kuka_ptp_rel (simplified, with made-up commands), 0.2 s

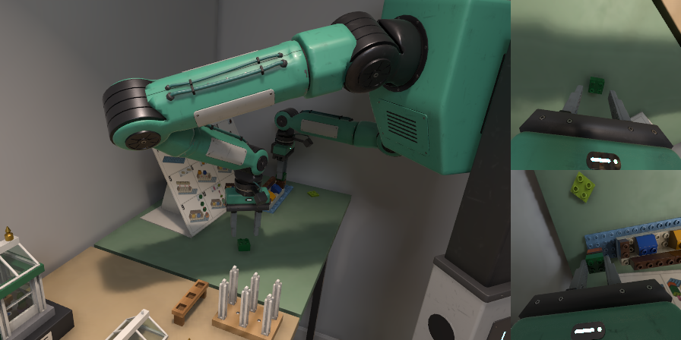R joints 44 -14 -38 46 17 -89 -9, 654 76 55, 0 0 -100, -71 70 0, 31. L joints 28 73 -76 126 47 -65 49, 316 346 54, -1 -1 -100, 20 98 -1, 50. Torso joints 791. Base. Camera -521 694 608, 85 -37 -38, -37 -93 7

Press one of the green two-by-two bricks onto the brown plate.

R: PTP_REL {A1 0.27, A2 0.03, A3 0.13, A4 -0.61, A5 0.10, A6 0.34, A7 -0.29}
R: GRIP(20.6)
